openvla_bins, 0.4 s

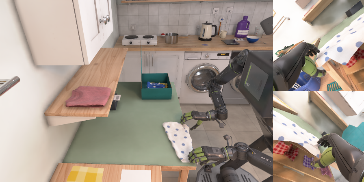R 328 223 1178, -60 67 44, -80 -54 -27, 69, tips 15 5 125, 21 89 125, 3 89 125, -13 89 121, -27 90 109. L 312 361 955, -59 68 43, 81 53 26, 69, tips 15 -5 124, 21 -89 126, 4 -89 125, -13 -89 122, -27 -91 108. Base. Camera 1625, -3 -86 -51

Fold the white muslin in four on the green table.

111 127 129 129 128 128 184 128 128 128 128 128 128 128 128 128 128 128 128 128 128 128 110 129 129 128 128 128 183 128 128 128 128 128 128 128 128 128 128 128 128 128 128 128 128 128 128
